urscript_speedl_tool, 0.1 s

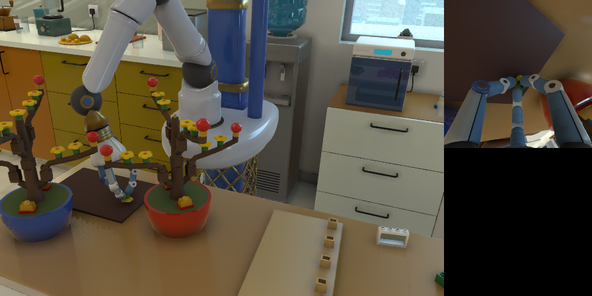R -249 551 906, 29 95 -11, 85 -31 -42, 11, tips 0 -13 144, 13 6 145, -13 6 145. Base. Camera 585, 1 42 91, 100 -1 0

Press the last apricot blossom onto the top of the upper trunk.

speedl(in_tool([0.000, -0.005, 0.009, 0.00, 0.00, 0.00]), a=5)
rq_move(255)
set_thumb([0.000, 0.000, 0.000])
set_index([0.000, 0.000, 0.000])
set_middle([0.000, 0.000, 0.000])
set_base([0.000, 0.000, 0.00])
